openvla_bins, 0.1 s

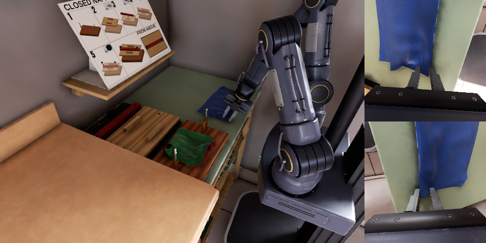R 335 -167 1300, -29 62 73, -84 -53 11, 22. L 210 -23 1111, -32 65 69, 84 53 -11, 22. Base. Camera 680, 1 -79 -61

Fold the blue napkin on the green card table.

129 128 128 128 128 128 51 129 128 128 128 128 128 51 128 128 128
